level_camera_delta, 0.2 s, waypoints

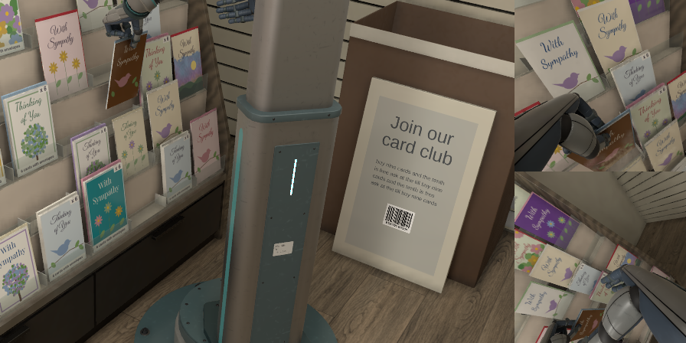R -34 452 1760, -94 14 -32, -21 48 85, 93, tips 15 -10 122, 21 103 119, 4 105 123, -13 105 119, -28 101 98. L -257 556 1684, 9 95 31, 79 12 -60, 0, tips 16 -39 122, 21 -54 121, 6 -52 121, -9 -32 78, -19 -32 70. Camera 1307, 5 46 88, 99 -10 0

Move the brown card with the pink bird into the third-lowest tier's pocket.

L495514502499500498501t501484493i499507498m499507496r500500500l501500500
